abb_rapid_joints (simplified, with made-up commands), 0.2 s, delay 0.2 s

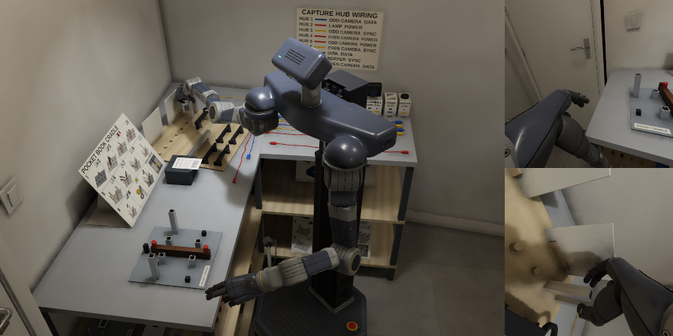R joints 91 74 20 13 -20 -33 -55, 6 -960 113, -55 -38 -74, 57 -82 0, 38, tips 14 20 124, 24 73 125, 6 73 125, -10 40 66, -21 39 60. L joints 52 17 -36 105 56 -74 -8, 501 174 118, 15 -58 -80, -95 15 -28, 96, tips 15 12 123, 23 -106 124, 6 -106 125, -10 -40 66, -21 -39 60. Torso joints 557. Base. Camera 925 1011 1260, -44 -67 -60, -82 57 -5
T_ROB_R: MoveAbsJ [91.4,74.4,20.0,12.7,-20.3,-32.7,-54.7], v10, fine, tool0;
T_ROB_R: g_MoveTo 38.2;
T_ROB_R: Set_thumb [14.5,20.2,123.9];
T_ROB_R: Set_index [23.6,73.4,125.2];
T_ROB_R: Set_middle [6.2,73.5,124.8];
T_ROB_R: Set_ring [-9.6,40.2,65.8];
T_ROB_R: Set_little [-21.3,38.9,59.5];
T_ROB_L: MoveAbsJ [51.9,17.0,-35.8,104.8,56.1,-74.2,-8.3], v10, fine, tool0;
T_ROB_L: g_MoveTo 96.0;
T_ROB_L: Set_thumb [15.1,12.3,123.0];
T_ROB_L: Set_index [23.2,-105.6,124.3];
T_ROB_L: Set_middle [6.0,-106.2,125.3];
T_ROB_L: Set_ring [-9.7,-40.4,66.3];
T_ROB_L: Set_little [-21.0,-38.8,60.0];
Set_torso [557.2];
Set_base [0.0,0.0,0.0];

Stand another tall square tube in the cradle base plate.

T_ROB_R: MoveAbsJ [91.9,75.0,19.9,10.9,-20.5,-31.6,-54.5], v40, fine, tool0;
T_ROB_R: g_MoveTo 29.5;
T_ROB_R: Set_thumb [15.4,27.2,123.9];
T_ROB_R: Set_index [23.6,65.9,125.2];
T_ROB_R: Set_middle [6.2,66.5,124.8];
T_ROB_R: Set_ring [-9.7,40.1,65.8];
T_ROB_R: Set_little [-20.8,39.0,58.9];
T_ROB_L: Set_thumb [15.0,12.0,123.1];
T_ROB_L: Set_index [22.6,-105.7,124.2];
T_ROB_L: Set_middle [5.5,-106.2,125.3];
T_ROB_L: Set_ring [-9.8,-40.6,66.2];
T_ROB_L: Set_little [-21.4,-39.0,60.6];
Set_base [0.1,0.0,0.0];
